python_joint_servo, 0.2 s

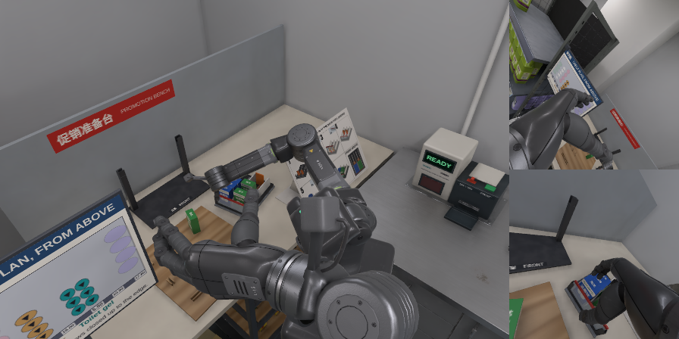R joints 103 52 -119 92 51 -84 117, 545 -424 1032, 15 -12 -98, 37 -91 17, 73, tips 15 3 125, 24 90 125, 7 90 125, -10 41 64, -22 40 58. L joints 25 131 68 97 -57 86 -49, 140 180 1668, 64 -75 -18, -74 -66 10, 96, tips 15 12 123, 21 -106 124, 4 -106 125, -13 -107 122, -28 -104 102. Torso joints 378. Base. Camera -58 431 1999, 35 -68 -65, -91 -41 -6
right.servo_j([1.799, 0.905, -2.071, 1.614, 0.893, -1.464, 2.046])
right.gripper.move(0.073)
right.move_thumb(0.015, 0.003, 0.125)
right.move_index(0.024, 0.090, 0.125)
right.move_middle(0.007, 0.090, 0.125)
right.move_ring(-0.010, 0.041, 0.064)
right.move_little(-0.022, 0.040, 0.058)
left.servo_j([0.441, 2.292, 1.189, 1.692, -0.999, 1.508, -0.861])
left.gripper.move(0.096)
left.move_thumb(0.015, 0.012, 0.123)
left.move_index(0.021, -0.106, 0.124)
left.move_middle(0.004, -0.106, 0.125)
left.move_ring(-0.013, -0.107, 0.122)
left.move_little(-0.028, -0.104, 0.102)
torso.move(0.378)
base.move(0.000, 0.000, 0.000)

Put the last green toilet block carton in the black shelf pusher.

right.servo_j([1.766, 0.722, -2.059, 1.438, 0.996, -1.461, 1.762])
right.move_thumb(0.015, 0.002, 0.124)
right.move_index(0.024, 0.091, 0.125)
right.move_middle(0.006, 0.090, 0.125)
right.move_ring(-0.010, 0.041, 0.066)
left.servo_j([0.441, 2.291, 1.189, 1.692, -0.999, 1.508, -0.862])
